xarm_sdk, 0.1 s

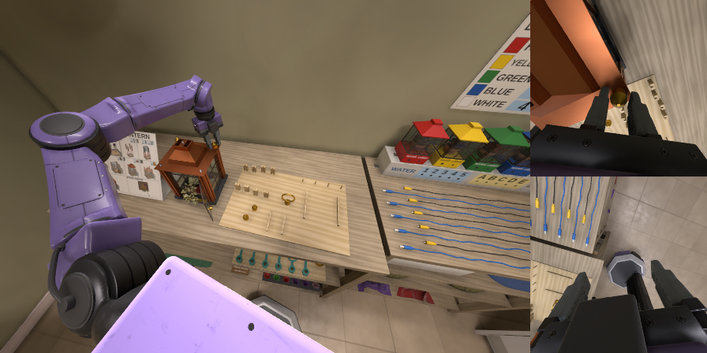R 462 -479 400, 0 0 -100, -71 -71 0, 94. L 537 473 227, 0 0 -100, 93 -37 0, 30. Base. Head 26 50. Camera 119 34 693, 58 28 -77, 44 -90 0
right.set_servo_cartesian([462.3, -479.2, 400.1, 180.0, -0.2, -45.0])
right.set_gripper_position(850)
left.set_servo_cartesian([537.4, 472.6, 226.8, -179.9, 0.0, 68.1])
left.set_gripper_position(273)
base.move(0.0, 0.0, 0.0)
head.move(26.1, 50.0)

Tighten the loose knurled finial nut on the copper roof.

right.set_servo_cartesian([462.3, -479.0, 400.2, 180.0, -0.3, -45.0])
left.set_servo_cartesian([537.6, 472.8, 224.5, -179.9, 0.0, 79.6])
